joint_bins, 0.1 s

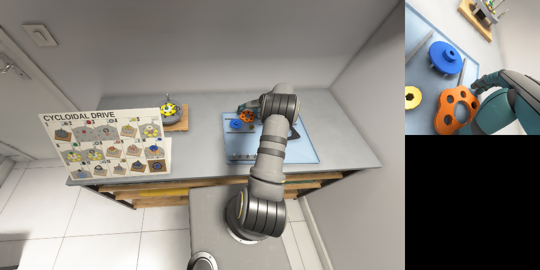R joints 19 58 -17 69 59 68 -124, 550 -149 30, 7 -1 -100, 43 90 2, 81, tips 13 -8 104, 20 86 105, 5 87 105. Torso joints 531. Base. Head -6 57. Camera 10 151 691, 55 -6 -83, -10 -99 0

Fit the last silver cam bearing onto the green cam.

125 126 127 126 125 131 136 255 128 128 128 128 128 128 128 128 128 128 128 128 128 128 128
